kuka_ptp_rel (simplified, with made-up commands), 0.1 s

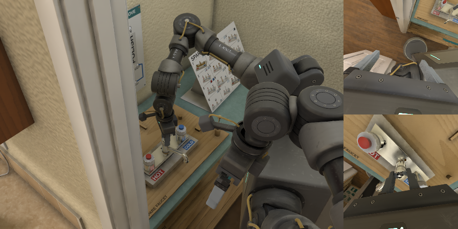R joints 105 31 -114 123 -69 3 150, 437 -212 133, 0 0 -100, 50 -87 0, 31. L joints 14 143 68 131 -70 78 161, 196 244 553, 21 2 -98, -36 -93 -10, 110. Torso joints 755. Base. Camera 217 658 1129, 16 -70 -69, -98 -21 0

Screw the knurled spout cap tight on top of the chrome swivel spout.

R: GRIP(44.9)
